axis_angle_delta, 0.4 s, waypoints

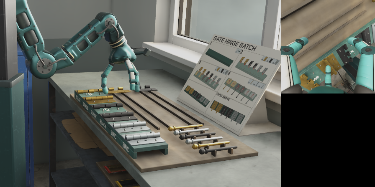R 235 -383 87, -31 -15 -94, -80 57 18, 121, tips 0 -69 152, 59 34 152, -60 35 152. Base. Camera -1248 -491 476, 96 3 -26, 5 -100 5

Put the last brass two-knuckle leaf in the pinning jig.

position: 16.4 3.1 -0.4; rotation: 0.04 -0.47 -0.88 0.7; gripper: 12.1; thumb: 0.0 -0.1 0.0; index: 0.0 0.0 0.0; middle: 0.0 0.0 0.0
base: 0.0 0.0 0.0
